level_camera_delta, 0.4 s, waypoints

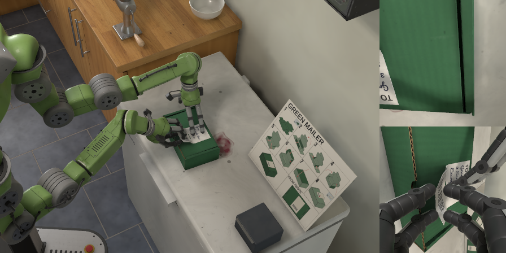R -2 1525 1154, 69 66 30, 61 -75 27, 8, tips 19 -15 147, 18 9 145, -18 8 145, -18 -14 148. L 41 1572 1274, 6 98 -17, -25 18 95, 126, tips 18 94 133, 18 -96 133, -18 -96 133, -18 94 134. Base. Camera 1623, 2 79 62, 100 -2 0

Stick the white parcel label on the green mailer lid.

R493496497500500500513t500495500i500509501m500509501r500494499 L499508501504498503500t500499500i500505503m500508504r500500500 B500500500
